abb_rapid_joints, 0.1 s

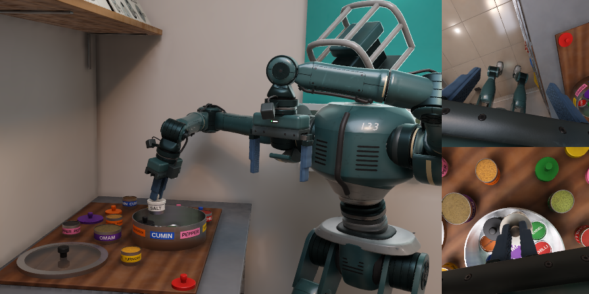R joints 71 98 -72 121 -105 93 -73, 321 -499 986, 4 -30 -95, -99 -12 0, 14. L joints 117 11 -94 77 -65 97 -113, 460 4 1154, 0 0 -100, 0 -100 0, 110. Torso joints 405. Base. Camera 1338 535 1361, -78 -61 -15, -62 79 3
T_ROB_R: MoveAbsJ [71.1,97.5,-71.9,120.9,-105.0,93.4,-73.2], vmax, fine, tool0;
T_ROB_R: g_MoveTo 14.2;
T_ROB_L: MoveAbsJ [116.5,11.2,-93.8,77.2,-64.9,97.0,-113.2], vmax, fine, tool0;
T_ROB_L: g_MoveTo 110.0;
Set_torso [404.7];
Set_base [0.0,0.0,0.0];

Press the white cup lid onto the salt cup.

T_ROB_R: MoveAbsJ [67.7,97.6,-75.0,120.8,-108.1,87.6,-71.7], vmax, fine, tool0;
T_ROB_R: g_MoveTo 0.2;
Set_base [0.2,-0.2,0.0];
